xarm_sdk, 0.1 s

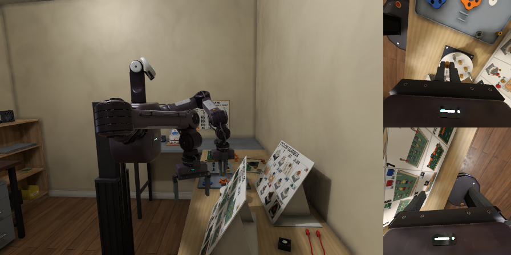R 335 -281 164, 0 0 -100, -92 -40 0, 110. L 457 54 131, -1 1 -100, 97 25 0, 11. Base. Camera 430 -1086 545, -11 98 -15, 99 11 -3
right.set_servo_cartesian([334.6, -280.9, 164.0, 179.9, 0.0, -66.2])
right.set_gripper_position(850)
left.set_servo_cartesian([457.5, 54.4, 131.3, -179.8, -0.4, 104.7])
left.set_gripper_position(85)
base.move(0.0, 0.0, 0.0)

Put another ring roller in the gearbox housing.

right.set_servo_cartesian([334.5, -281.1, 164.1, 180.0, 0.1, -66.2])
left.set_servo_cartesian([470.1, 12.3, 129.6, -180.0, 0.0, 104.6])
left.set_gripper_position(0)
